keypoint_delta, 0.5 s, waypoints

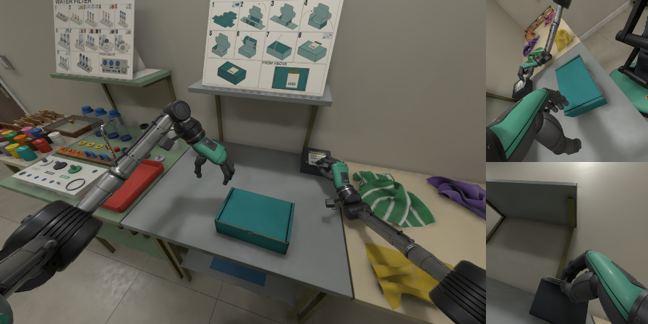R 319 477 563, -33 36 87, 14 -89 42, 0, tips 15 41 123, 23 51 124, 6 54 125, -10 40 62, -21 40 56. L -98 395 402, -15 99 2, -98 -15 15, 70, tips 15 -4 124, 21 -90 125, 4 -89 125, -12 -90 122, -28 -91 109. Base. Head 4 38. Camera 560, 0 64 77, 100 0 0

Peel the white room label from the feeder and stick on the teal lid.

R501480494500501501500501501t501510496i499496499m500494497r500501495l500501496 L500500500496499501505501500t500499500i500500500m500500500r500500500l501500500 B500500500
